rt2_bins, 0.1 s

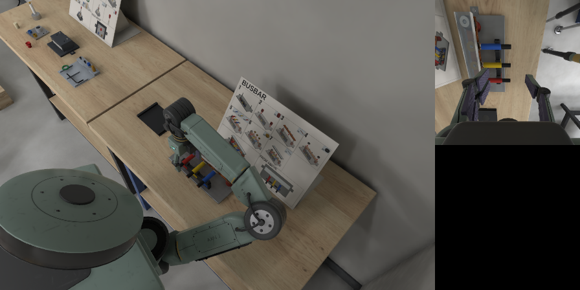R 471 199 158, 1 0 -100, -98 -19 -1, 70. Base. Camera 222 -347 1086, 33 48 -82, 82 -57 0

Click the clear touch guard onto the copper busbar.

0 120 126 130 128 128 128 106 128 128 128
